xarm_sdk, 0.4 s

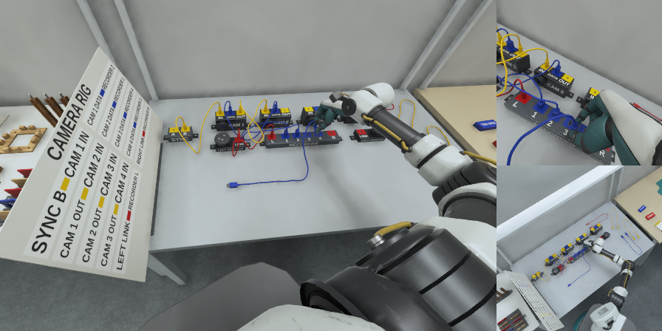R 475 -551 871, 8 28 -96, 95 -32 -2, 4, tips 15 33 124, 16 59 126, 7 45 63, -10 43 56, -22 42 51. Base. Head -29 50. Camera 88 -43 1403, 52 -31 -80, -48 -88 3
arm.set_servo_cartesian([474.6, -551.2, 871.0, -178.9, -16.8, 71.0])
arm.set_gripper_position(33)
arm.move_thumb(15.3, 33.4, 123.8)
arm.move_index(15.6, 58.9, 125.9)
arm.move_middle(6.6, 45.5, 62.9)
arm.move_ring(-10.0, 43.4, 55.7)
arm.move_little(-21.8, 41.7, 51.0)
base.move(0.0, 0.0, 0.0)
head.move(-28.6, 49.7)

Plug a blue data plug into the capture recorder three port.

arm.set_servo_cartesian([502.5, -556.0, 861.0, -179.7, -37.0, 65.4])
arm.set_gripper_position(0)
arm.move_thumb(16.3, 45.4, 119.8)
arm.move_index(17.6, 45.9, 120.9)
arm.move_middle(6.6, 45.5, 61.9)
arm.move_ring(-10.1, 43.6, 55.4)
arm.move_little(-21.1, 40.8, 51.9)
base.move(-0.1, -0.1, 0.0)
